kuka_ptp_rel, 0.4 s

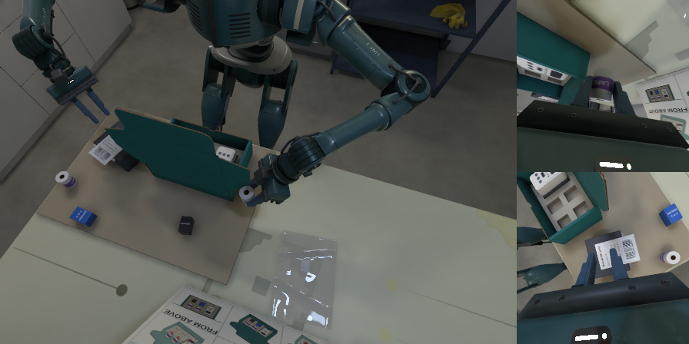R joints 83 74 -82 114 -75 66 -35, 433 -243 194, 17 48 -86, 95 -31 1, 26. L joints 55 66 -61 108 -90 57 151, 482 229 129, 31 -50 -81, 88 47 4, 36. Torso joints 348. Base. Camera 743 356 810, -43 -17 -89, -36 93 -1

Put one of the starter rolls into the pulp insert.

L: PTP_REL {A1 9.64, A2 -0.62, A3 0.77, A4 0.06, A5 4.32, A6 23.40, A7 -13.95}
L: GRIP(25.6)
